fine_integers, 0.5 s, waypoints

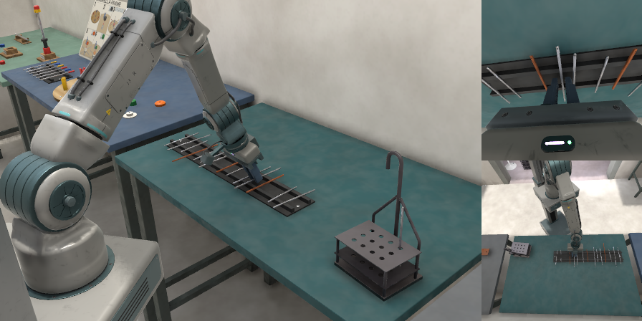R 621 -188 829, 32 -24 -92, 61 79 0, 13. Base. Camera -561 -548 1522, 84 28 -46, 28 -96 -7
62062,-18772,82918,8802,26032,-1862,1333,0,0,0

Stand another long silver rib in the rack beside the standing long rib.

62254,-18785,82289,8688,26066,-1841,1333,2,0,3
